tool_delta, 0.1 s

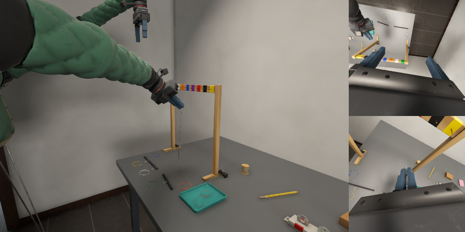R 24 117 770, 67 63 40, 74 -47 -48, 5. L -164 -200 961, 0 100 0, -44 0 90, 110. Camera 451, 0 21 98, 100 1 0

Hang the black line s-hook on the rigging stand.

R522526496493511530501 L500500501500500500500
